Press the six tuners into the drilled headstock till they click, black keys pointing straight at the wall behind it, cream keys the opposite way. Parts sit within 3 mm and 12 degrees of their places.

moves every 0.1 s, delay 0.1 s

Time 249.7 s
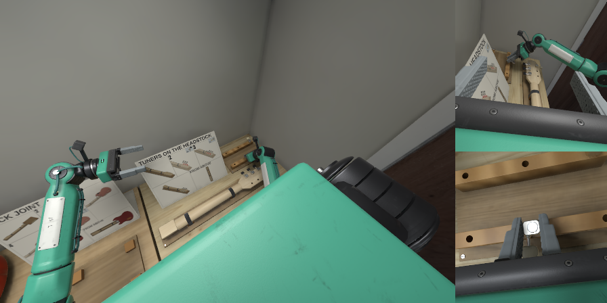C552 R534700398465577554584500555021e556659275 L426616330589515543545486412110e394639220

R507466477e507501484
R511478463e508501469
R512490454e508500459
R513497451e508497455
R513500452e507495454
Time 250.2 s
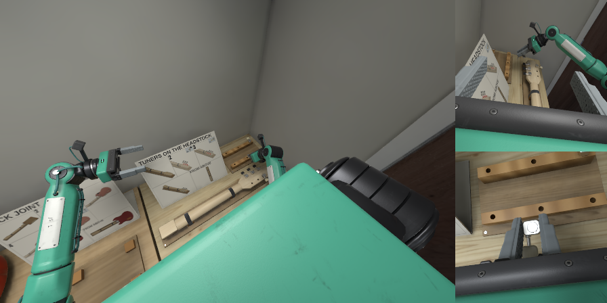C552 R537685384466577554584499555021e559659262 L426616330589515543545486412110e394639220

R513500452e507492454
R513501453e506489454
R512502455e505487456
R508509469e503490469
R504516483e501495484
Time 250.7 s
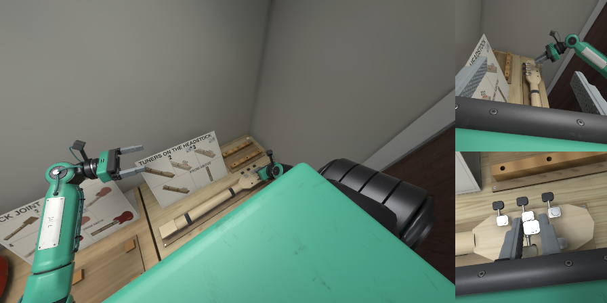C552 R544686359465577554584500555021e563654237 L426616330589515543545486412110e394639220

R502512494e499499495
R501504499e499500500
Re500500501
hold
hold
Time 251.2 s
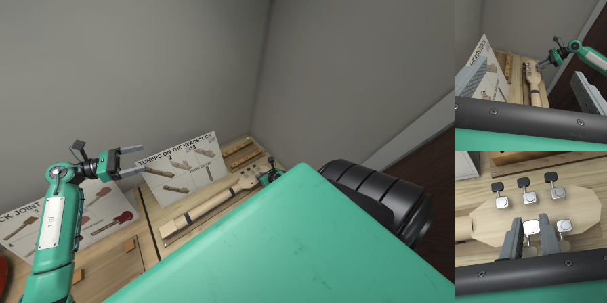C552 R545690355465577554584500555021e563652232 L426616330589515543545486412110e394639220

hold
hold
hold
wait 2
R501500499
R500502500
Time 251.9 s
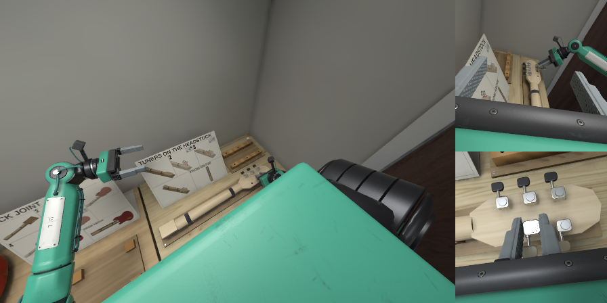C552 R545690355465577554584500555021e563652232 L426616330589515543545486412110e394639221

R500504500
R500505499
R500505499
R501505499
R501505499
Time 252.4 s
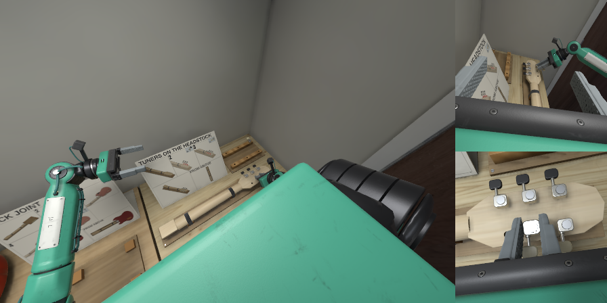C552 R545693355465577553584500555021e563652232 L426616330589515543545486412110e394639221

R501505499
R500505499
R500505499
R501505499
R501504499
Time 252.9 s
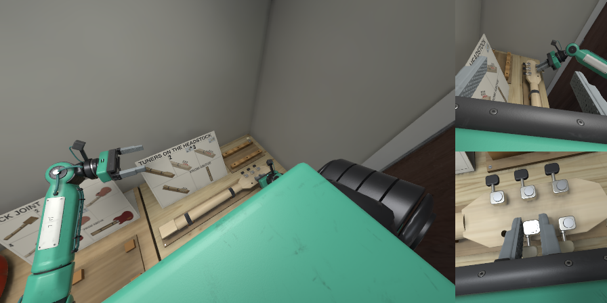C552 R545696355465577553584500555021e563652232 L426616330589515543545486412110e394639221

R501504500
R500505499
R500504499
hold
hold
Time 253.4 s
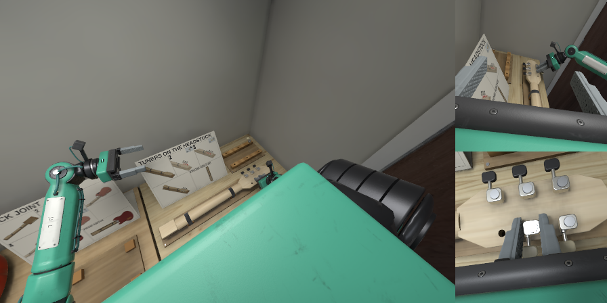C552 R545698355465577554584500555021e562652232 L426616330589515543545486412110e394639221

R501505499
R501508499
R501509499
hold
R500503499e501501501
R500498499e501501501
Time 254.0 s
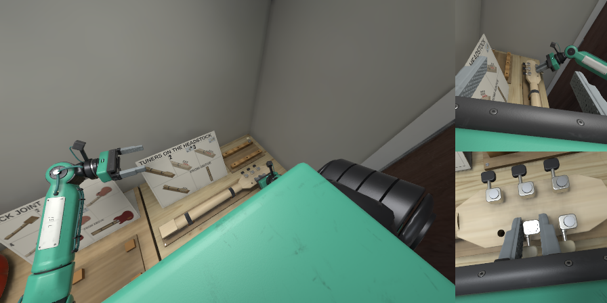C552 R546699356465576555584499555021e563652233 L426616331589514543545486412110e394639221

R500497499e500500501
Re499500501
hold
hold
R500498499500500500514
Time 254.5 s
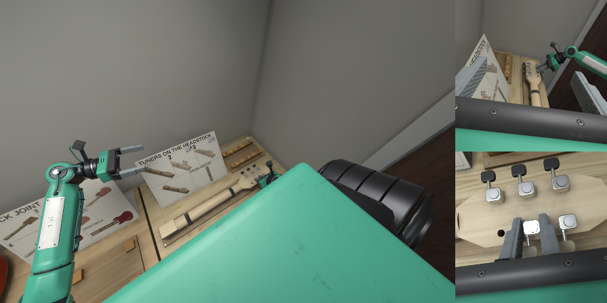C552 R545699355465577554584500555021e563652232 L426616330589515543545486412110e394638220

hold
hold
R501496499
R501488502499500499500
R500481509
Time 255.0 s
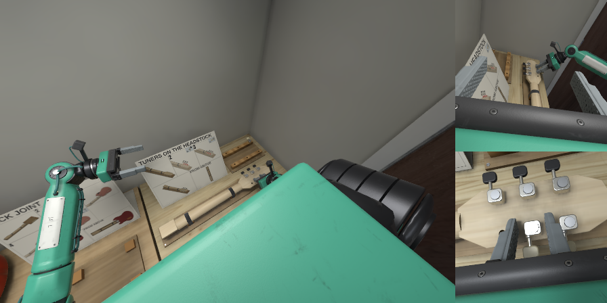C552 R545698355465577554584500555035e563652232 L426616330589515543545486412110e394639221

R499484525497501498500e502510532
R499491541495501497500
R498497549494500497500
R499499550494500496500
R499499549494500496500
